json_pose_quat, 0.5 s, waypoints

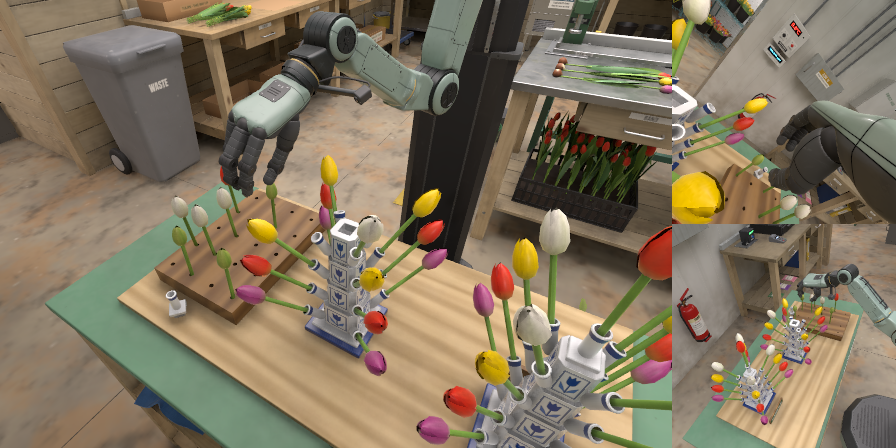R 622 -221 1090, 28 -23 -93, 93 -16 32, 42, tips 19 26 149, 31 87 150, 8 87 150, -13 48 80. Camera 1029 113 1431, -68 -32 -66, -41 91 -2
{"arm": {"position": [0.622, -0.221, 1.090], "rotation": [0.183, 0.760, 0.622, 0.035], "gripper": 0.042, "thumb": [0.019, 0.026, 0.149], "index": [0.031, 0.087, 0.150], "middle": [0.008, 0.087, 0.150], "ring": [-0.013, 0.048, 0.080]}}

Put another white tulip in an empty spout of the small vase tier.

{"arm": {"position": [0.552, -0.367, 1.012], "rotation": [0.126, 0.757, 0.630, 0.120], "thumb": [0.020, 0.026, 0.149], "index": [0.031, 0.086, 0.150], "ring": [-0.013, 0.048, 0.079]}}
